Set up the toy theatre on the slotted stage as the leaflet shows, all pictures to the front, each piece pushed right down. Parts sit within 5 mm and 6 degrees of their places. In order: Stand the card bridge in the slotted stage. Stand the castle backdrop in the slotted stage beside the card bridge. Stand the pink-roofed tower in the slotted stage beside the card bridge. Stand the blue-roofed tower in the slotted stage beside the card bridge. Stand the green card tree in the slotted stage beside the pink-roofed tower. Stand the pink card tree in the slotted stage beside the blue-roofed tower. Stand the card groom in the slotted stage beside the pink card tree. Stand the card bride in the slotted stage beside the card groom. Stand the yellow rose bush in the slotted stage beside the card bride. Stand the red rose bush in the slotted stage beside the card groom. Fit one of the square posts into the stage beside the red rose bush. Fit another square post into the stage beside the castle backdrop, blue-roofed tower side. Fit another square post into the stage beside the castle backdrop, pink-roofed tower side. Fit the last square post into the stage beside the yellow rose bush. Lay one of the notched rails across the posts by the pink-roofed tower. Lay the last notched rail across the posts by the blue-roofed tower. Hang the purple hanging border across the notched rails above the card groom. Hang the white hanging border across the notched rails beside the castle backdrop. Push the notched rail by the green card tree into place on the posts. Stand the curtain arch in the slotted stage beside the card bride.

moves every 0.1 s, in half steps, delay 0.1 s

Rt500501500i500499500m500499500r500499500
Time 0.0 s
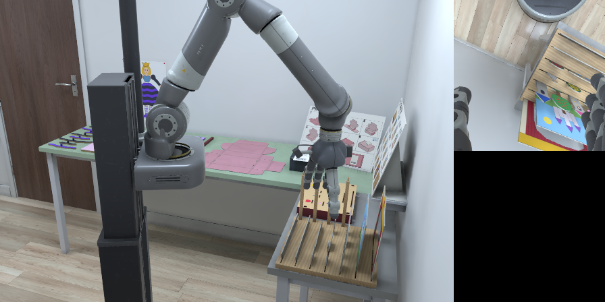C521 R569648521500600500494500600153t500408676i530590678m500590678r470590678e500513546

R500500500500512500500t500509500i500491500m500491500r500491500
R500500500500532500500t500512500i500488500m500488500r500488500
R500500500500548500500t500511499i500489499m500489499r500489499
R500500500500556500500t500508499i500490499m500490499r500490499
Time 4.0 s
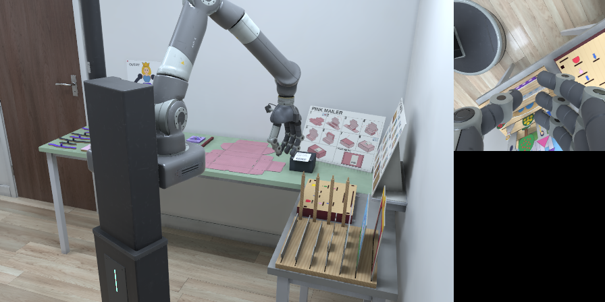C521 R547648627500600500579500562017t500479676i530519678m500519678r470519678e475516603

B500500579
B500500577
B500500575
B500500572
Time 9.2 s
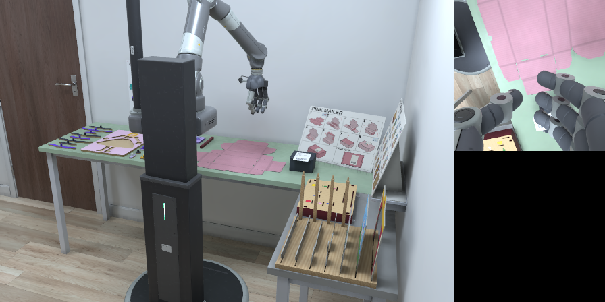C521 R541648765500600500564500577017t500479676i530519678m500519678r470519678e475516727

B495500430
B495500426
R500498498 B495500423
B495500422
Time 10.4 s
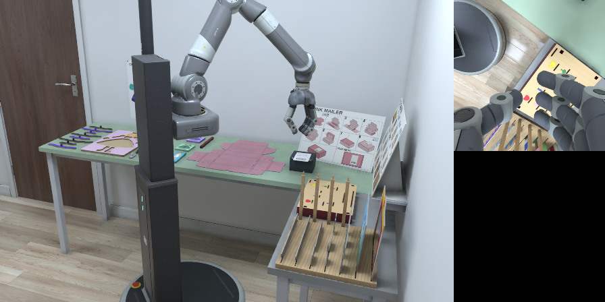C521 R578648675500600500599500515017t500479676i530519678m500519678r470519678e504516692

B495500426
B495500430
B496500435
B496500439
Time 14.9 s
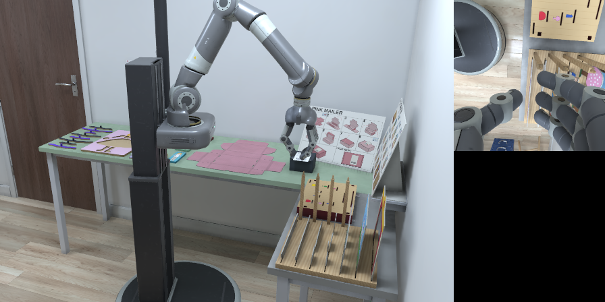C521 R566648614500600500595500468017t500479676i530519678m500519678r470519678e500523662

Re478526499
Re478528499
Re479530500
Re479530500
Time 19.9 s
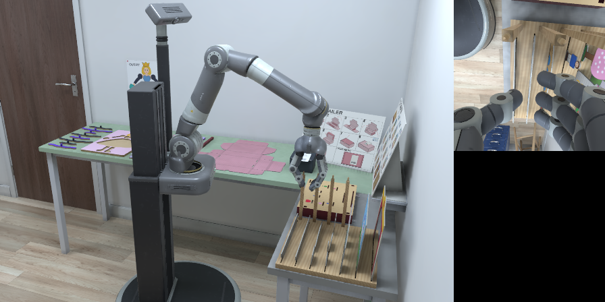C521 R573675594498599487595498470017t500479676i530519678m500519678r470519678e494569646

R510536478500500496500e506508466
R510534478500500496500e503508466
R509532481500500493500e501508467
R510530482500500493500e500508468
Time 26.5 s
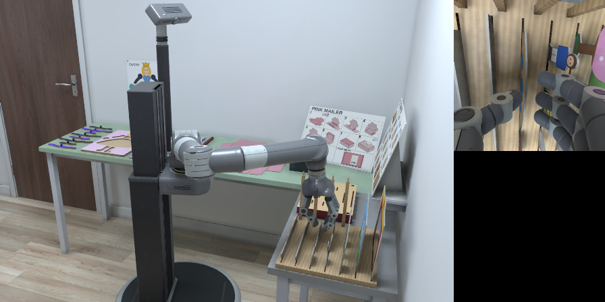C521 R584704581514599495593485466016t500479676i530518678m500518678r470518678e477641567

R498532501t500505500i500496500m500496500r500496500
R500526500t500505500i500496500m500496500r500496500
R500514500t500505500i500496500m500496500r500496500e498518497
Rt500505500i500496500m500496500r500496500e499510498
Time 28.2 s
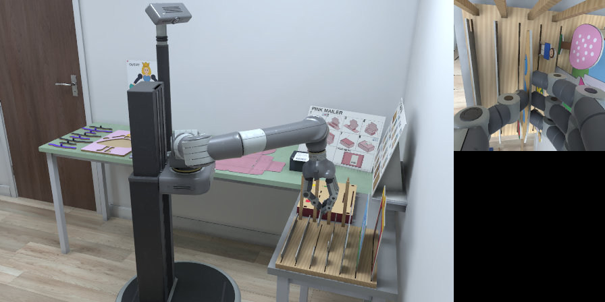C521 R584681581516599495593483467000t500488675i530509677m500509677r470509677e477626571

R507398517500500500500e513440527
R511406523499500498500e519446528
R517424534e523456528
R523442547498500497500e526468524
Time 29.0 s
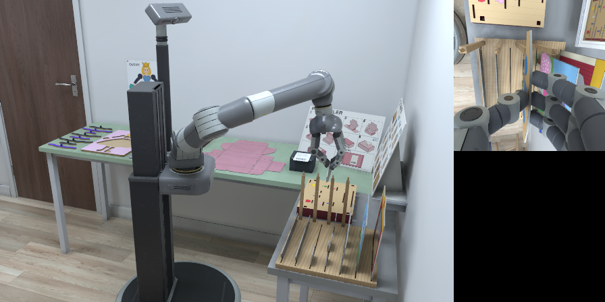C521 R595650604522597491591476467000t500488675i530509677m500509677r470509677e490610582

R547506595493500481500e542510512
R547516595493500481500e545514513
R545530592493500481500e548520514
R543542589493500483500e550524515
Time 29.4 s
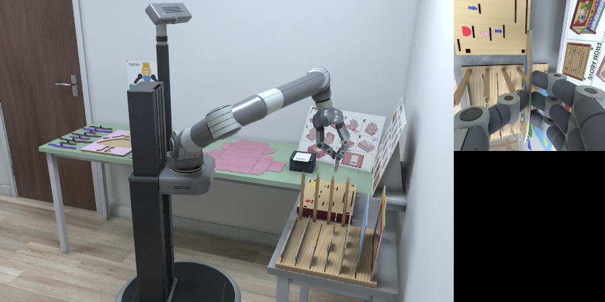C521 R606653625535593485587462469000t500488675i530509677m500509677r470509677e500613586

R539556582495500487500e551528516
R537568575496498489500e551534516
R534576566497498490500e550538515
R530582559499500494500e549542516
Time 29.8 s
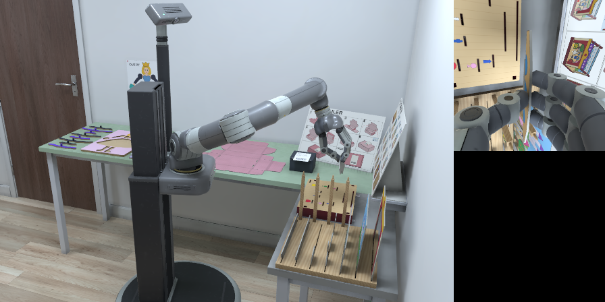C521 R614665641542589482584454470000t500488675i530509677m500509677r470509677e512620590

R528590556500500496500e547546517
R526592552500498496500e545548518
R520590542e539546514
R514586531501500497500e532546511
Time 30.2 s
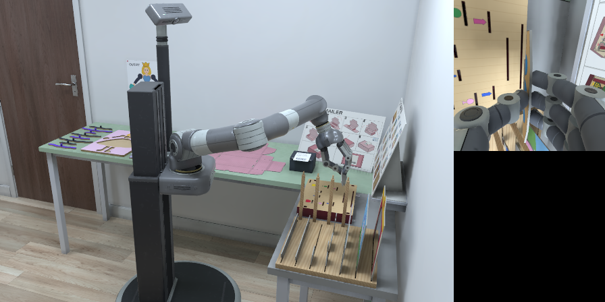C521 R620688654545587481582451471000t500488675i530509677m500509677r470509677e522629594

R508566518e518536503
R503544505e509528499
R499522498
hold
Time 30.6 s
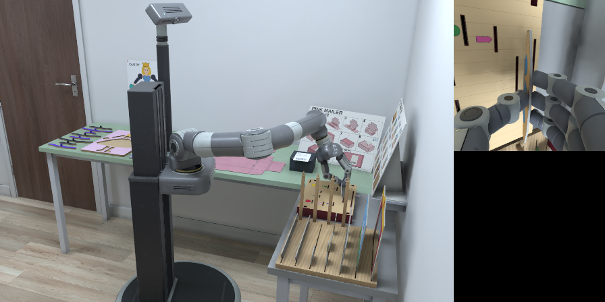C521 R622699656546587481582451471000t500488675i530509677m500509677r470509677e525636595

hold
hold
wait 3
R501498497
hold
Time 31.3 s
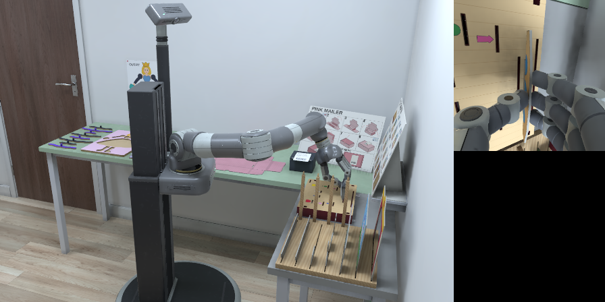C521 R622699656546587481582451471000t500488675i530509677m500509677r470509677e525636594

hold
hold
R498512504498500501500
R496522505
R496518505
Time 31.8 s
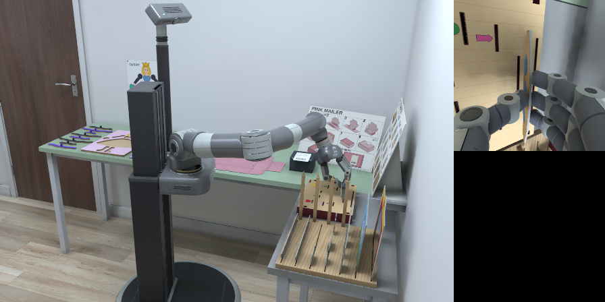C521 R621701656545587481582451471000t500488675i530509677m500509677r470509677e526636595

R497508502
R496504500
R494504501
R492502502
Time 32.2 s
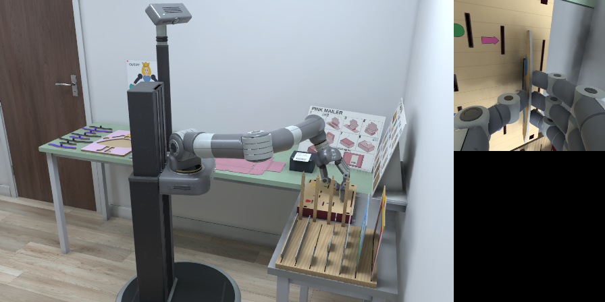C521 R620702657545587481582451471000t500488675i530509677m500509677r470509677e525637595

R494502501501500502500
R503500498504500511500
R513498495508500521500
R519498493511500526500e521506520
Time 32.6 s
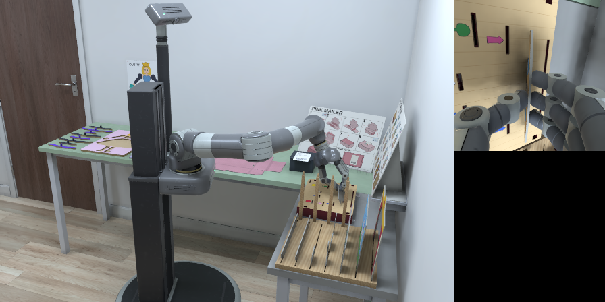C521 R621703656538591483586459470000t500488675i530509677m500509677r470509677e527637596

R521500492512500528500e523508524
R518502492511500523500e519506521
R513502495509500516500e513506514
hold
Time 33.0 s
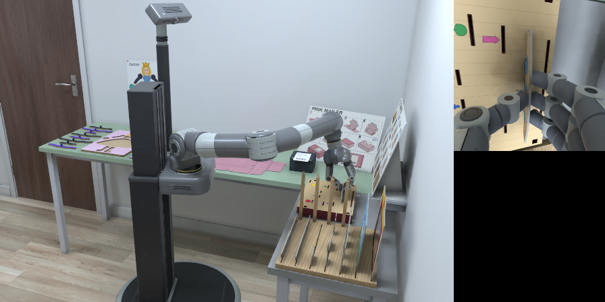C521 R624703655523597491591476467000t500488675i530509677m500509677r470509677e531638600

R502502499501500502500
hold
hold
R502508499501500502500
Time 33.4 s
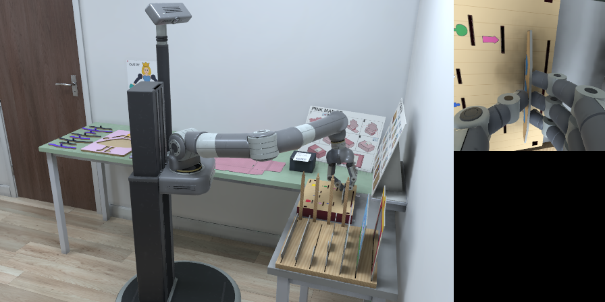C521 R624703655521598492592478467000t500488675i530509677m500509677r470509677e531638601

R503514498503500505500
R505518497502500508500
R503518498502500508500
R503512501
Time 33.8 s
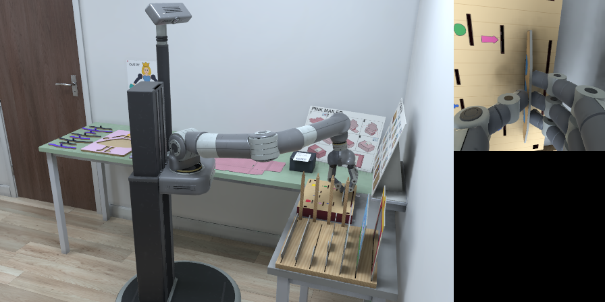C521 R625705655516599494593483467000t500488675i530509677m500509677r470509677e533639602

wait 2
Rt500509496i500495498m500495498r500495498
Rt500499500i500499500m500499500r500499500
Rt500498500i500501500m500501500r500501500
R500510500t500497500i500503500m500503500r500503500
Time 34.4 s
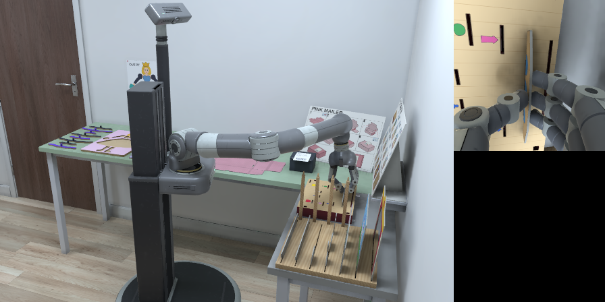C521 R625705655516599494593483467000t500487675i530509677m500509677r470509677e533639603

Rt500497500i500504500m500504500r500504500
Rt500495500i500506500m500506500r500506500
hold
Ri500504501m500504501r500504501
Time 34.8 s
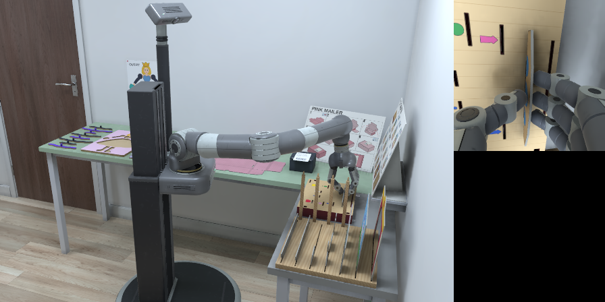C521 R625707655515599494593484467009t500483675i530514677m500514677r470514677e533640602

hold
Rt500499501
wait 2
R501482497t500498500i500502500m500502500r500502500
R500460493
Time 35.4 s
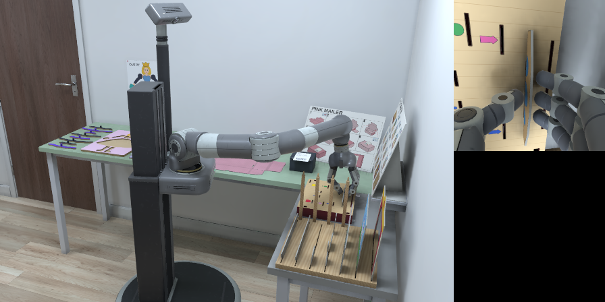C521 R625706655515599494593484467014t500480676i530517678m500517678r470517678e533639603

R498436480e489470497
R496422465
R495416447
R495416436
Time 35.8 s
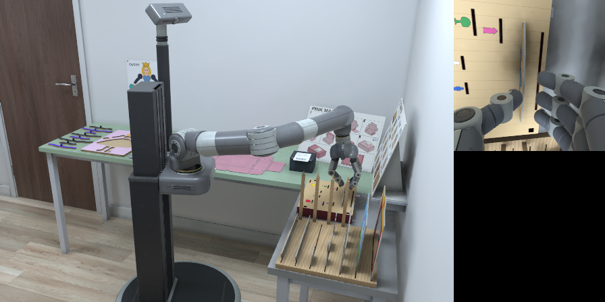C521 R624689647516599494593483467017t500479676i530519678m500519678r470519678e529630601

R494424427e467462483
R493430421499500498500e467468480
R492434419e467468483
R493438416499500498500e466468485
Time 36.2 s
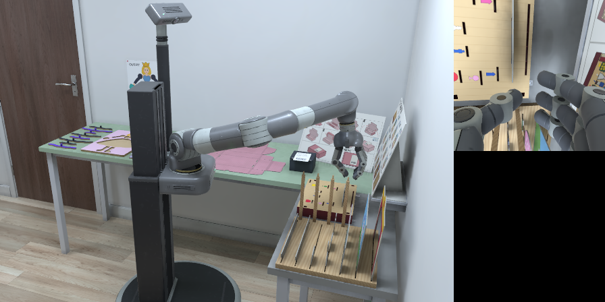C521 R623672630517598494593482467017t500479676i530519678m500519678r470519678e521622597

R493448409e469474486
R490456404499502498500e469480483
R491466401498500497500e468486481
R491476398498500497500e472494479
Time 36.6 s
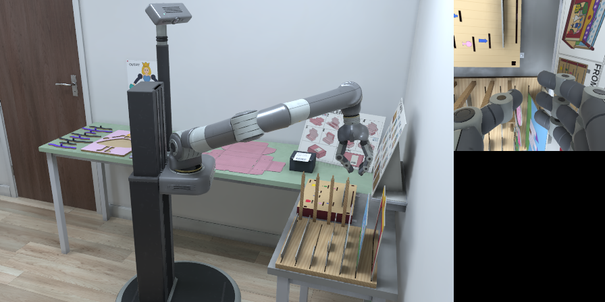C521 R621663611518598494592481467017t500479676i530519678m500519678r470519678e514617593

R492488396498500497500e473500478
R491498394498500497500e478506478
R489506395e481512479
R490512397498502497500e486512480
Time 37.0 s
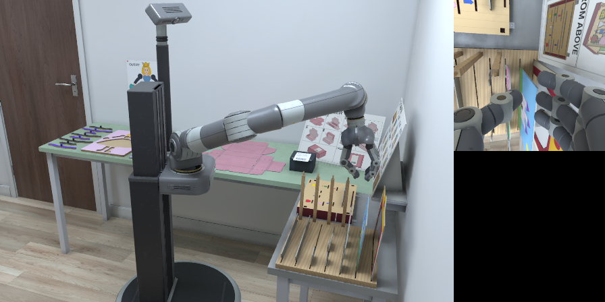C521 R619661585521598493592478467017t500479676i530519678m500519678r470519678e509618588

R491522398e487518482
R493526405e494522485
R493526421e497520488
R495526440e499520491
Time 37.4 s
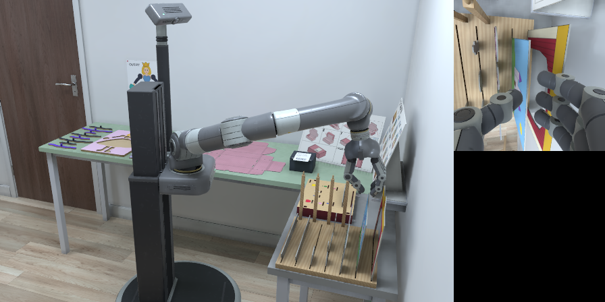C521 R617666566522597493591477467017t500479676i530519678m500519678r470519678e507623585

R496524465
R499524487
R501514497
hold
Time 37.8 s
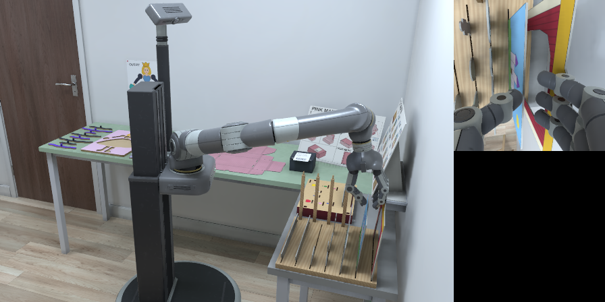C521 R617671559522597492591477467017t500479676i530519678m500518678r470519678e507625584

Rm500501500
hold
R498502501t500504500i500496500m500496500r500496500
R497514502499498498500t500505500i500495500r500495500
R494528506t500505500i500495500m500495500r500495500
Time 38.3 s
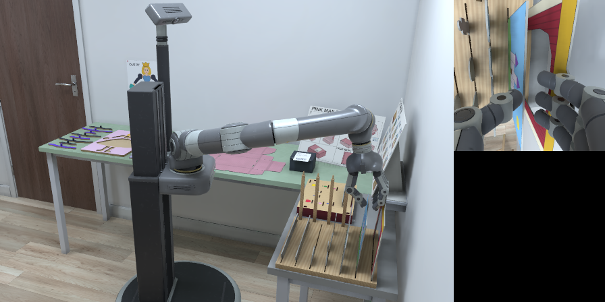C521 R616672559522597492591476467014t500480676i530517678m500517678r470517678e506626582

R495534503t500505500i500495500m500495500r500495500
R498532501t500505500i500495500m500495500r500495500
R500520500t500505500i500495500m500495500r500495500
Rt500505500i500495500m500495500r500495500
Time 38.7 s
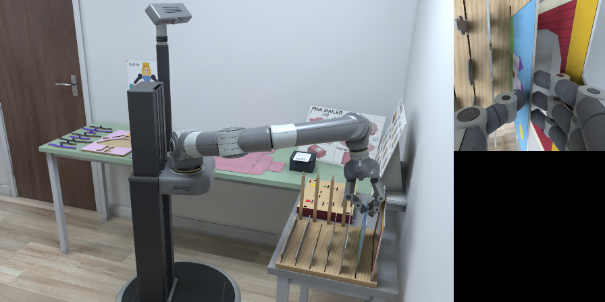C521 R616679560523597492591476468002t500486676i530511678m500511678r470511678e504629580

Rt500503498i500498499m500498499r500498499
Rt500511495i500495497m500495497r500495497
Rt500518490i500491495m500492495r500492495
Rt500519491i500490496m500491496r500491496
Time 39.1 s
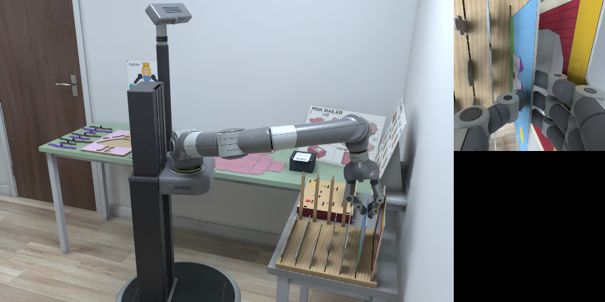C521 R616679560523597492591476468000t500488675i530510678m500510677r470509677e504629580

R500496500m500491496r500490496
R501480502
R501460502i500490496
R499434503e510472517
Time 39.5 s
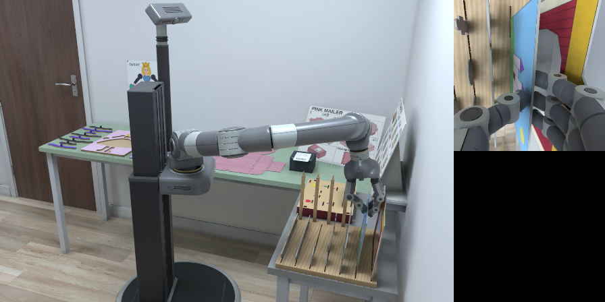C521 R616673560523597492591476468000t500488675i530509678m500509677r470509677e505626582

R499412503e515462526
R499400510e517450534
R499398519e517448541
R501408530499500498500e515454538
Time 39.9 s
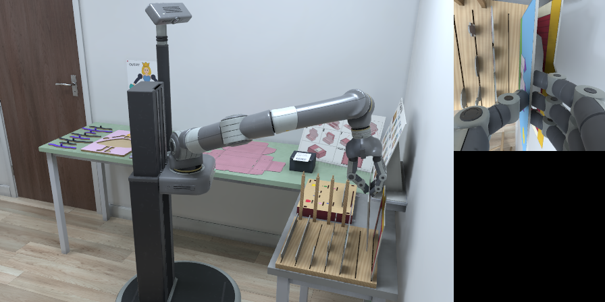C521 R616654562523597492591476468000t500488675i530509678m500509677r470509677e508616589

R502420538e510460533
R500440551499502498500e500466523
R502456566498500497500e490474511
R502474582497500495500e481480499
